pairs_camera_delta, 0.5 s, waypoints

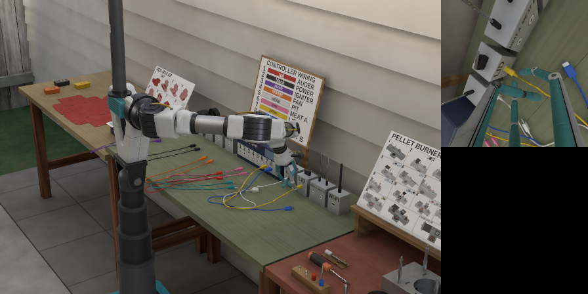R 312 160 2841, 36 74 57, -76 58 -28, 49, tips 0 54 154, 17 10 199, -17 10 199. Base. Camera 1330, 0 -92 -40

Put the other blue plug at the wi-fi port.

position x=-57 y=+9 z=-89 rotation rx=-0.2 ry=+14.5 rz=+6.3 grip=+1 thumb thumb_x=+0 thumb_y=+0 thumb_z=+0 index index_x=+1 index_y=+1 index_z=+0 middle middle_x=+0 middle_y=+0 middle_z=+0 | base forward=+0 left=+0 turn_left=+0.0
